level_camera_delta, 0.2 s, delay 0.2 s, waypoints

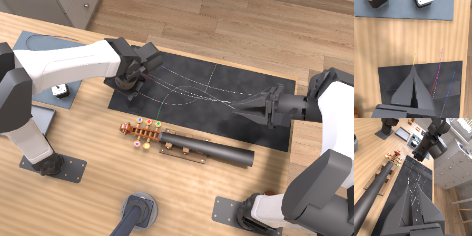R 141 553 217, -86 42 28, -7 -65 76, 16. L -212 700 376, -27 93 26, 47 -11 88, 0. Camera 758, 0 94 33, 100 0 0

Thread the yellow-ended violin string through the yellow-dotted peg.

R501500500500500499500 L522454467501473465500
